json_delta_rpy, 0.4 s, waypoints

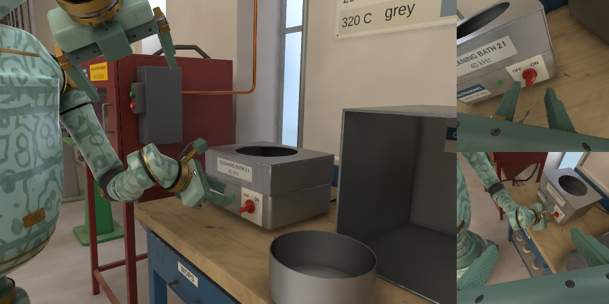R 418 -102 376, -5 79 -61, 86 35 38, 110. L 498 194 112, 61 66 -44, 43 -74 -52, 37. Camera 637 -576 358, -16 97 -18, 99 16 0

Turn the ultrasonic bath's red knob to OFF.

{"right": {"position": {"x": -0.1, "y": 0.2, "z": 0.0}}, "left": {"position": {"x": 20.7, "y": 8.5, "z": -12.6}, "rotation": {"roll": -1.1, "pitch": 6.4, "yaw": 15.7}}}
